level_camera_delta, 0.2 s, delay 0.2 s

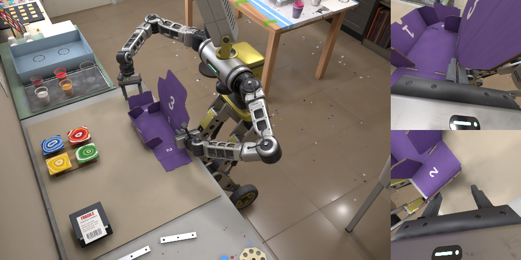R -315 1149 1328, 15 93 -33, -99 16 -1, 70. L -75 1140 1074, -44 39 81, 88 3 47, 3. Base. Camera 1196, 0 72 69, 100 0 0

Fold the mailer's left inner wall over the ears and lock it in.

R503524499537513517499 L499501501501500500497 B500500500
